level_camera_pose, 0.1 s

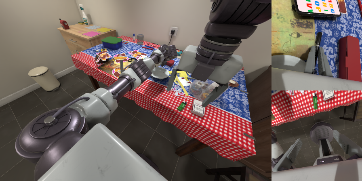R 168 229 195, 0 100 0, 81 0 -59, 104. L 162 440 701, -28 77 57, 75 -20 63, 11. Camera 446, 0 74 68, 100 0 0
R542557299500600500581500441104 L540610425472577557575480563011

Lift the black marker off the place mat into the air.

R542557299500600500581500441064 L538609429472577557575480563000
